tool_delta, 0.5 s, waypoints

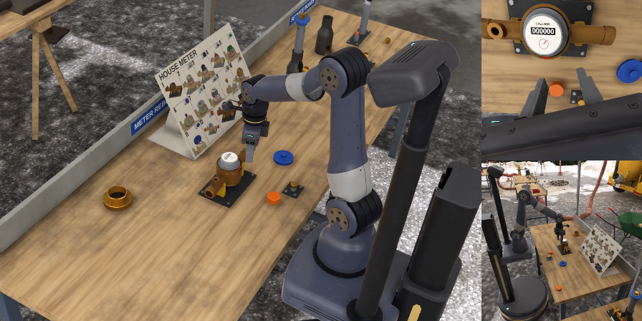R 99 1176 1436, 0 100 1, 16 -1 99, 45. Base. Camera 1314, 4 64 76, 100 -6 0

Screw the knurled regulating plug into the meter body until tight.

R418509527500500434497 B500500500
